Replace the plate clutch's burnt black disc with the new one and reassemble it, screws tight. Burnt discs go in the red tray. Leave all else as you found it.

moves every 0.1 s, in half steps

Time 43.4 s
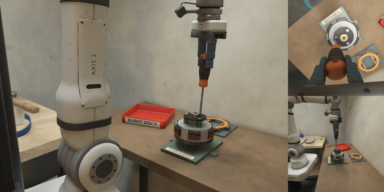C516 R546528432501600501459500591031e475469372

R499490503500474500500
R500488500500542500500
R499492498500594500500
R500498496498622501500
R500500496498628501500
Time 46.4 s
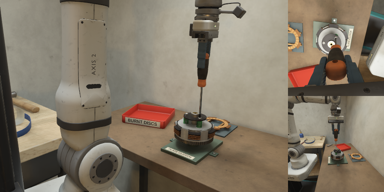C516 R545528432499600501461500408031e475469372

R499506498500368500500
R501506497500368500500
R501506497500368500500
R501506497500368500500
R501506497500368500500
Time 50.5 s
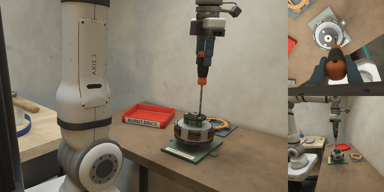C516 R545526432498600499522500402031e475469372

R500500504500630500500
R501500502500630500500
R504500503500630500500
R503498501500630500500
R503500501500620500500
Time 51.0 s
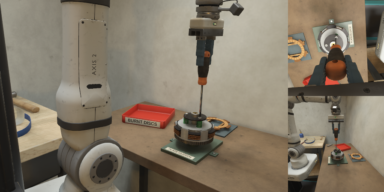C516 R545526433499600501422500437031e475469372

R500508500500580500500
R500514500500526500500
R497512499500458500500
R497508499500404500500
R499506498500376500500
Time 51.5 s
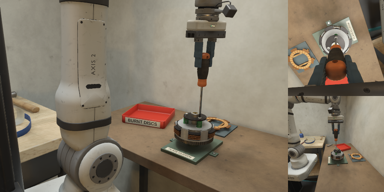C516 R545527432500600501419501441031e474469372

R499506498500370500500
R499506498500368500500
R499506498500368500500
R501506497500368500500
R501506497500368500500
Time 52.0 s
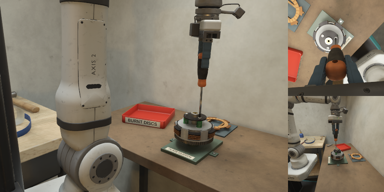C516 R545527432499600500516500401031e474469372

R501506497500368500500
R502506499500370500500
R502506499500370500500
R504506498500368500500
R504506500500368500500
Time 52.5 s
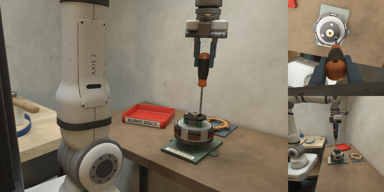C516 R545527431500600499596500471031e474469372

R503506501500368500500
R503506501500368500500
R503506501500368500500
R504506503500368500500
R502506504500368500500
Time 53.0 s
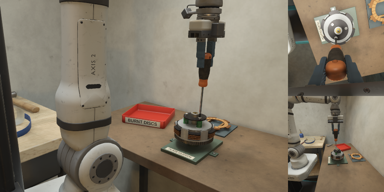C516 R546527431501600500569499573031e474469372

R502506504500368500500
R502506504500368500500
R502506504500370500500
R500504504500378500500
R499496503500418500500
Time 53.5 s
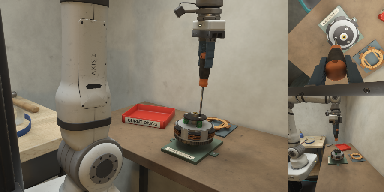C516 R546527432501600501467500594031e474469372

R501490502500470500500
R500488500500540500500
R501494497500594500500
R498498496498624501500
R498500496499628503500
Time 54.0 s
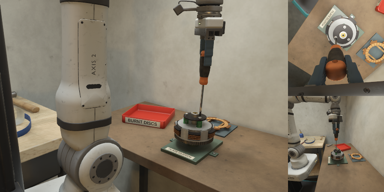C516 R546526432502600500504500600031e474469372

R498500496499628503500
R498500496500630500500
R498500496498630501500
R496498497498630501500
R497500499498628501500
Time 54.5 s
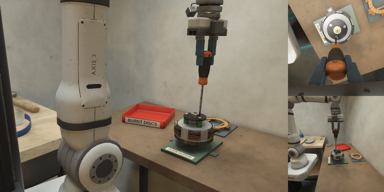C516 R546526431500600499591501541031e475469372

R496500502500628500500
R496500502500630500500
R496498502500630500500
R496498502498630501500
R496498502498630501500
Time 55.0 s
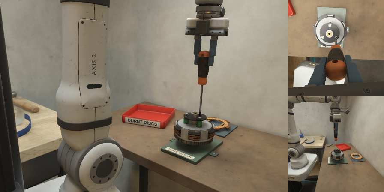C516 R545526431499600499578500437031e475469372

R499500503500630500500
R499500503500628500500
R499500503500628500500
R502498504501630502500
R502498504500630500500
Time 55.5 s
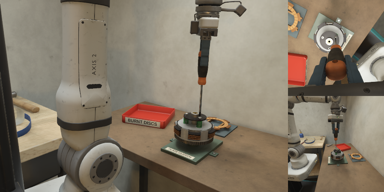C516 R545526432499600500478500402031e475469372

R502500504500630500500
R501500502500630500500
R503500501500622500500
R502498499500580500500
hold
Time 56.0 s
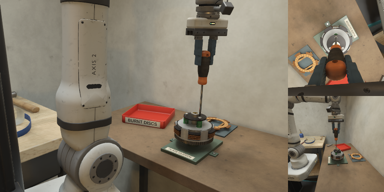C516 R545526433500600501406500466031e475469372

R500498500500506500500
hold
hold
R500508500
R499516498500492500500
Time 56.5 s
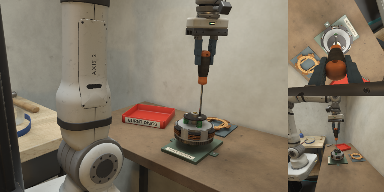C516 R545526433500600502405500468031e475469372

R499514498500450500500
R499504498500406500500
R499504498500378500500
R498504496500370500500
R498504496500368500500
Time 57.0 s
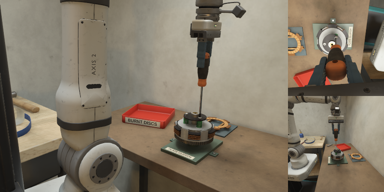C516 R545527432499600501452501412031e474469372

R499504498500370500500
R499504498500370500500
R499504498500368500500
R501504497500368500500
R501504497500370500500
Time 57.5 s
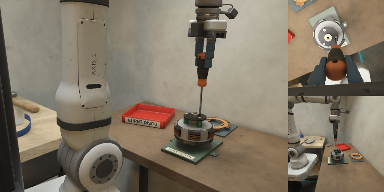C516 R545527431499600499557500418031e475469372

R504504498500370500500
R502504499500370500500
R504504500500368500500
R503504501500368500500
R503504501500370500500
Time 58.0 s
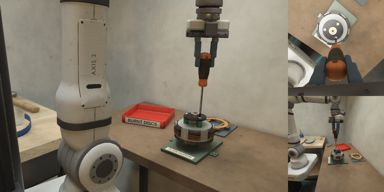C516 R546527431500600499599500515031e475469372

R503504501500370500500
R503504501500368500500
R503504501500368500500
R502504504500370500500
R502504504500370500500
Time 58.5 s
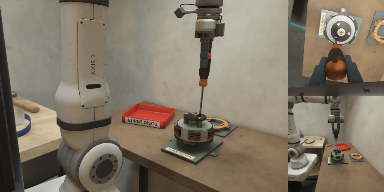C516 R546527431502600500531499595031e474469372

R500504504500370500500
R499504503500378500500
R499496503500418500500
R500490500498472501500
R500488500498542501500
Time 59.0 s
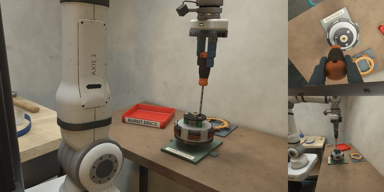C516 R546526432501600501454500589031e474469372

R501494497500594500500
R500498496500622500500
R500500496500628500500
R496498497498628501500
R497500499498628501500
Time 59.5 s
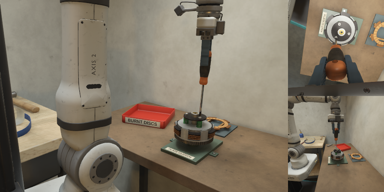C516 R546526431501600500536500593031e474469372

R496500497500630500500
R497500499500630500500
R496498497500630500500
R497498499498628501500
R498500501500628500500
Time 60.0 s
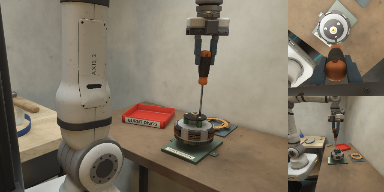C516 R545526431500600499600500509031e474469372

R496500502500630500500
R496500502501630502500
R496498502501630502500
R499498503500630500500
R500498504498630501500
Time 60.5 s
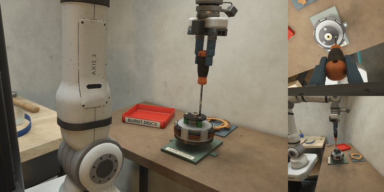C516 R545526431499600500552500415031e474469372

R500500504498628501500
R502500504500628500500
R501500502500630500500
R501498502500630500500
R504500503500630500500
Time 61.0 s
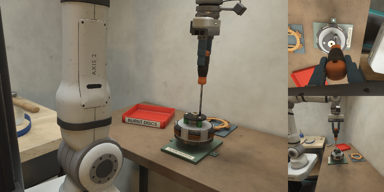C516 R545526432499600501447500415031e475469372

R504500503500620500500
R500508500500580500500
R499514498500526500500
R497512499500458500500
R497504499500406500500
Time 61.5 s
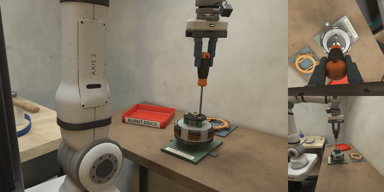C516 R545527432500600502409501458031e474469372

R497504499500376500500
R499504498500370500500
R499504498500368500500
R499504498500368500500
R501504497500368500500
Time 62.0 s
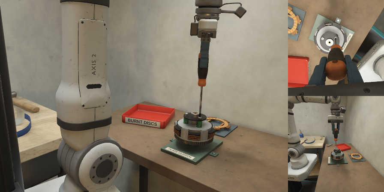C516 R545527432499600500494500400031e475469372

R500504496500368500500
R501504497500368500500
R501504497500368500500
R504504498500368500500
R504504498500368500500
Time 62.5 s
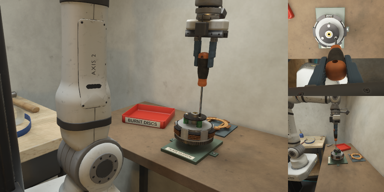C516 R545527431500600499587500450031e474469372

R504504498500368500500
R503504501500368500500
R503504501500368500500
R503504501500368500500
R503504501500368500500
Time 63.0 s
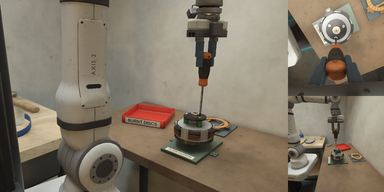C516 R546527431501600499589500546031e474469372

R502504504500370500500
R502504504500370500500
R502504504500368500500
R500504504500368500500
R500504504500376500500
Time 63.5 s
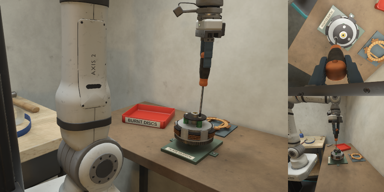C516 R546527432501600501498499600031e474469372

R499504503500418500500
R500504500500464500500
hold
hold
hold
R500496500
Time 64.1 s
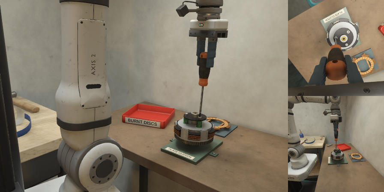C516 R546527432501600501453500588031e474469372

R500490500498506501500
R500488500498548501500
R501494497500594500500
R500498496500622500500
R500500496500628500500
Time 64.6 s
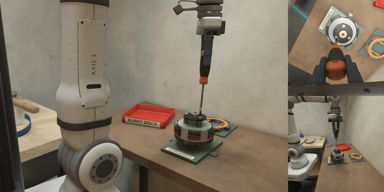C516 R546525432502600500504500600031e474469372

R498500496498630501500
R497500499498630501500
R496498497500628500500
R497498499500628500500
R496498497500630500500
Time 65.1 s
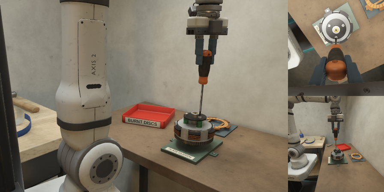C516 R546525431501600499591500542031e474469372

R497500499499630503500
R496500502501630502500
R496500502500630500500
R496500502498628501500
R496498502498628501500
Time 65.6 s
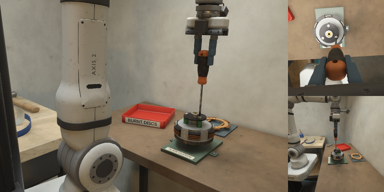C516 R545525431499600499570500429031e475469372

R499498503500630500500
R499498503500630500500
R499500503500630500500
R502500504500630500500
R502500504500630500500
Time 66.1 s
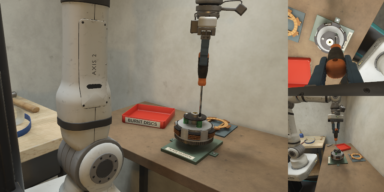C516 R545525432499600500467500406031e475469372

R502500504500628500500
R504500503500628500500
R503500501500622500500
R503508501500580500500
R500514500500526500500
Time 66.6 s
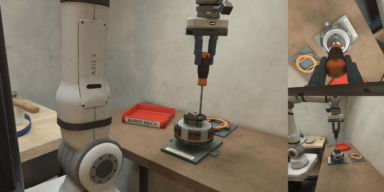C516 R545526432499600502406500467031e475469372

R500514500500458500500
R497514499500406500500
R499514498499376498500
R499514498499368498500
R499514498500368500500
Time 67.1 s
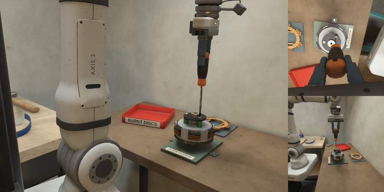C516 R545526432499600501461501408031e474469372

R501514497500368500500
R501514497500368500500
R502514499500366500500
R502514499500368500500
R502514499500368500500
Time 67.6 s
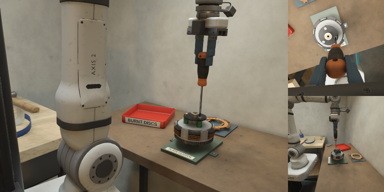C516 R545526431499600499565500424031e475469372

R502514499500368500500
R504514500500368500500
R504514500500368500500
R503514501500368500500
R504514503500366500500
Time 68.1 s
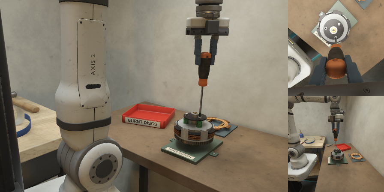C516 R545526431501600499599499514031e474469372

R504514503498366501500
R504514503498368501500
R502514504500368500500
R502514504500368500500
R502514504498368501500
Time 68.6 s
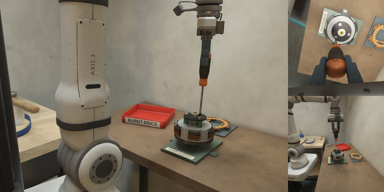C516 R546526431502600500520499598031e474469372

R502514504498368501500
R500514504500376500500
R499514503500418500500
R501514502498464501500
R501514502498490501500
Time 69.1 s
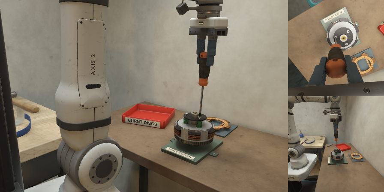C516 R546526432502600501453500588031e474469372

hold
hold
R500500500
R500486500498506501500
R501484502500546500500
R500488504500590500500
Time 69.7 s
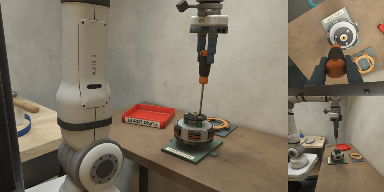C516 R546524432501600501462500593031e475469372

R503498510501616502500
R505500518499622503500
R503500523498624501500
R503500528498622501500
R502500529500622500500
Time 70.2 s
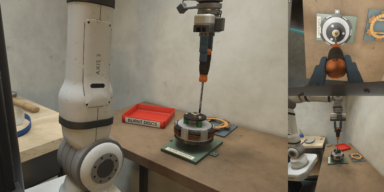C516 R547524437501600499560500580031e478469375

R503500528500622500500
R500500525500624500500
R501500522498624501500
R500500516500624500500
R498502510501622502500
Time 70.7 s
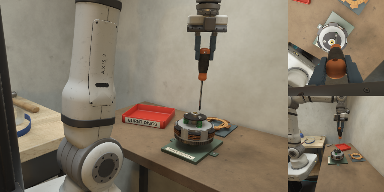C516 R548524442500600498599500487031e481470379

R496506505501622502500
R496508502500624500500
R499508503498624501500
R499506503500622500500
R499506503500622500500
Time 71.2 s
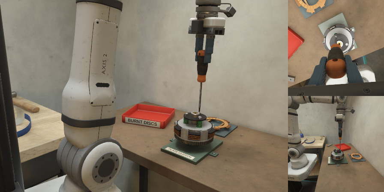C516 R547525444499600500538500407031e482470379

R499504503500616500500
R498502501500576500500
R500500500500532500500
R500500500500506500500
hold
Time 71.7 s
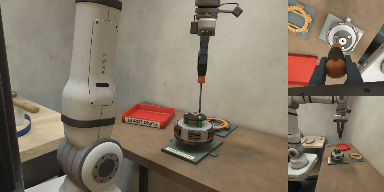C516 R547526444499600500484500401031e481470379

hold
R500506500
R501514497500492500500
R502514499500452500500
R502514499500408500500
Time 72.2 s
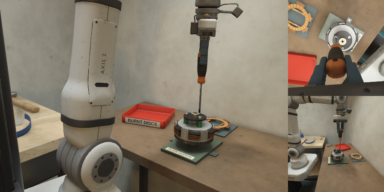C516 R547526443499600501495501400031e481470379

R502514499500380500500
R504514498500374500500
R504514498500374500500
R504514498500374500500
R502514499500372500500
